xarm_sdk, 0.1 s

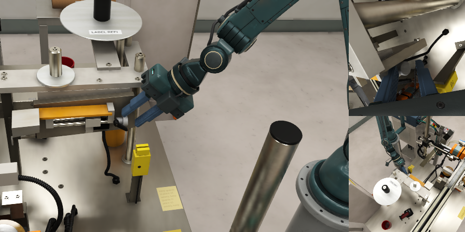R 391 -231 223, 64 -14 -75, -74 16 -66, 29. Camera 570 439 829, -28 -71 -65, -96 25 14
arm.set_servo_cartesian([391.5, -230.9, 222.9, -138.9, 0.0, -102.0])
arm.set_gripper_position(226)

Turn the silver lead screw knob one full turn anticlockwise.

arm.set_servo_cartesian([390.9, -227.5, 217.6, -138.9, 0.0, -102.0])
arm.set_gripper_position(225)
